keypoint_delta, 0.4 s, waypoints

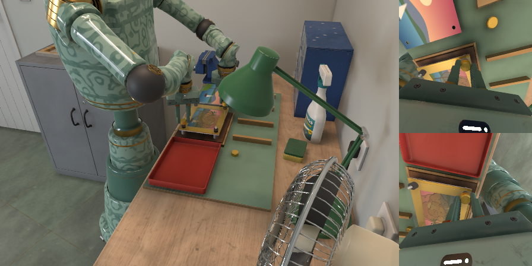R -66 565 936, -2 100 0, -99 -1 -17, 23. L 96 567 1072, 0 100 -1, 73 0 -69, 23. Base. Camera 1534, -1 56 83, 100 1 0

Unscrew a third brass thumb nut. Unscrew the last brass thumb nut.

R501500498514501479487500525 L501501499489499475509499524 B500500500
